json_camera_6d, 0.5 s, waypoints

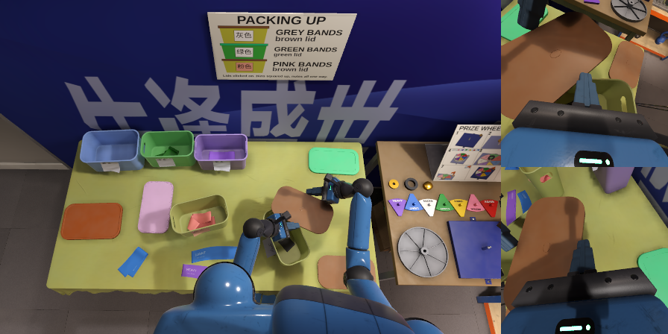R 244 103 1368, -72 11 68, 20 -91 36, 0. L 175 233 1318, 74 8 67, 24 89 -37, 0. Base. Camera 2247, 0 -38 -93
{"right": {"position": [0.244, 0.103, 1.368], "rotation": [-0.663, -0.398, -0.634, 0.202, -0.911, 0.361], "gripper": 0.000}, "left": {"position": [0.175, 0.233, 1.318], "rotation": [0.630, -0.440, -0.640, 0.244, 0.894, -0.374], "gripper": 0.000}, "base": [0.000, 0.000, 0.000]}

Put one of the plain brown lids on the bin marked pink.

{"right": {"position": [0.243, 0.106, 1.368], "rotation": [-0.662, -0.400, -0.634, 0.192, -0.908, 0.372], "gripper": 0.000}, "left": {"position": [0.176, 0.230, 1.318], "rotation": [0.625, -0.438, -0.646, 0.251, 0.896, -0.365], "gripper": 0.000}, "base": [0.000, 0.001, 0.044]}
